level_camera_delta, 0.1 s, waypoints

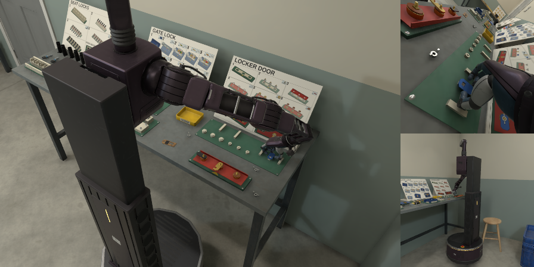R 301 992 919, 0 100 0, -81 0 58, 18, tips 14 19 91, 14 61 92, 5 37 62, -8 34 55, -18 33 50. Base. Camera 1803, 0 68 73, 100 0 0

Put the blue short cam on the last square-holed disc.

R500500500500501500496t500505500i500495500m500500499r500499499l500501499 B500500501
